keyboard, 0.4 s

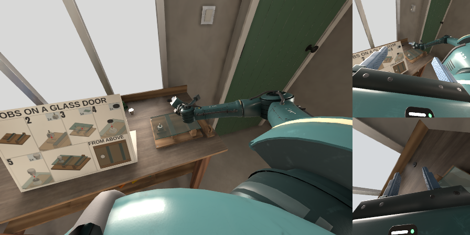R 8 411 567, -22 34 92, 77 64 -5, 54. L -337 64 -18, 47 18 87, 87 9 -49, 110. Base. Head -28 44. Camera 508, 0 69 72, 100 0 0

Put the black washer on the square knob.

R> a11 f4 w47 k4 q5 l15 x5
